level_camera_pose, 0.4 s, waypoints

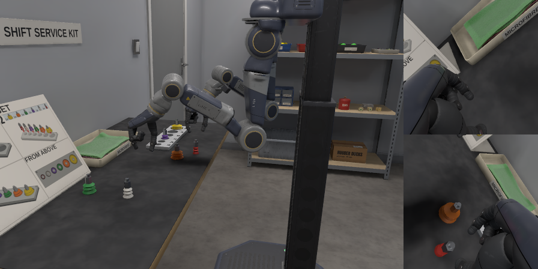R -19 347 1250, 0 100 0, -94 0 -35, 25, tips 15 19 124, 16 74 125, 6 44 74, -10 40 66, -21 39 60. L -191 348 1030, 0 100 0, 96 0 -28, 25, tips 15 -19 125, 16 -74 125, 7 -43 74, -10 -40 66, -22 -39 60. Base. Camera 448, 0 28 96, 100 -1 0
R495587562500600500406500465025t500500500i500500500m500500500r500500500l500500500 L452587507500600500596500472025t500500500i500500500m500500500r500500500l500500500 B500500500

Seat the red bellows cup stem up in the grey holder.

R495587560500600500407500464025i500499500l499500500 L448587467500600500600500491024
